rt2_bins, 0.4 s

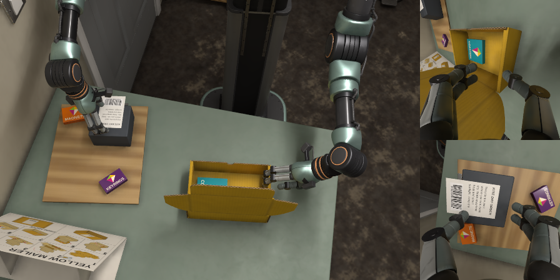R 349 -465 128, -4 18 -98, 98 21 0, 76, tips 0 -47 146, 12 46 146, -12 46 147. L 527 53 128, 0 -64 -77, 0 77 -64, 44, tips 0 31 146, 12 -30 147, -12 -30 147. Base. Camera 971 -113 1278, -44 -2 -90, -6 100 1

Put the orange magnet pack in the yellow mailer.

0 95 64 132 128 128 139 114 128 129 128 128 126 128 128 127 128 128 128 128 128 128 128 165 128 128 128 128 128 128 128 128 128 128 128 128
